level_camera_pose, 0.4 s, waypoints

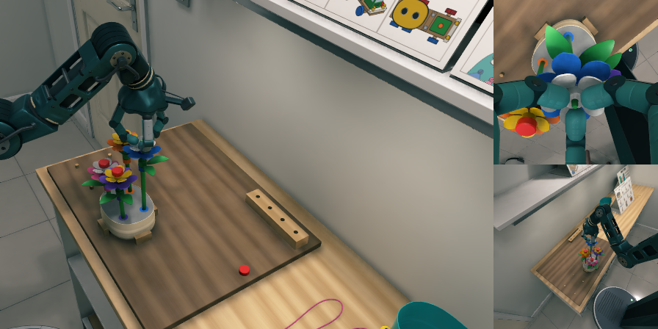R -183 576 801, -9 99 -6, -61 -10 -79, 12, tips 0 -15 136, 12 7 136, -12 7 136. Base. Camera 1634, 4 61 80, 100 -7 0
R454644450491599494439490421012t500500500i500500500m500500500 B500500500

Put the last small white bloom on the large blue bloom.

R454644450491599494439490421011t500499500i501500500m499500500
